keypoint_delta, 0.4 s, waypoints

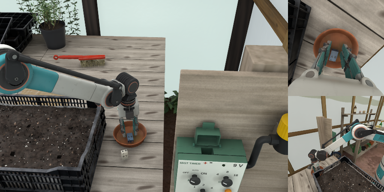R -70 889 894, 0 100 0, 98 0 20, 38. Camera 928, 0 62 79, 100 1 0

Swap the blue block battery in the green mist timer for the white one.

R498453467493500496508500503
